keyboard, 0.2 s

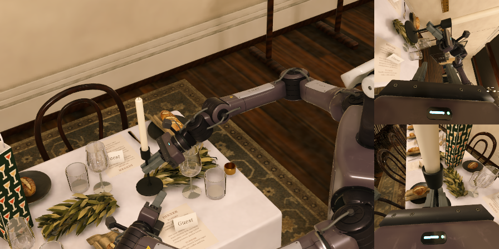R -194 1283 1421, -82 50 -27, -31 0 95, 8. L -144 1265 1253, 34 11 94, 32 -95 -1, 48. Camera 1540, -3 62 79, 100 5 0

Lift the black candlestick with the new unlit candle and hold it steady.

R> d15 r29 s16 q5 x8 L> a13 f13 w15 q2 l7 x6
